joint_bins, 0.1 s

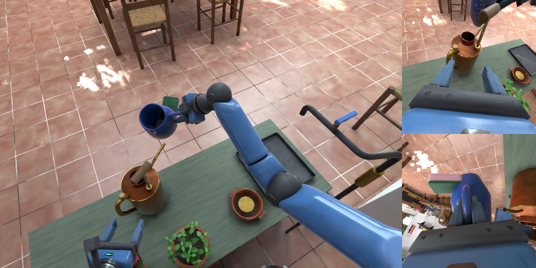R joints -7 50 67 23 -81 -69, 792 -49 263, 51 44 -74, -86 29 -42, 18. L joints 23 4 136 43 -94 149, 515 234 257, 73 -43 -53, -50 -87 1, 66. Torso joints 454. Camera 293 110 902, 51 -25 -82, -47 -88 -2

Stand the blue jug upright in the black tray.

133 117 144 127 123 148 1 128 128 128 128 128 128 179 128
